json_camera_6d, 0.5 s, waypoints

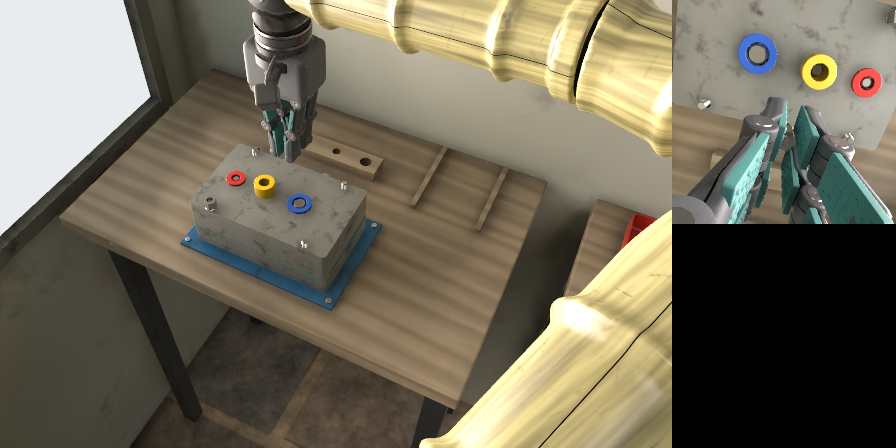R -58 -110 811, 0 63 77, -87 -38 31, 9. Camera 707, 0 -63 -77
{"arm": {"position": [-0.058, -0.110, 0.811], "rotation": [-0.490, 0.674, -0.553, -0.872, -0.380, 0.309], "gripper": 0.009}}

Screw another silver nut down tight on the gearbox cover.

{"arm": {"position": [0.011, -0.083, 0.807], "rotation": [-0.086, 0.764, -0.639, -0.996, -0.064, 0.058], "gripper": 0.000}}
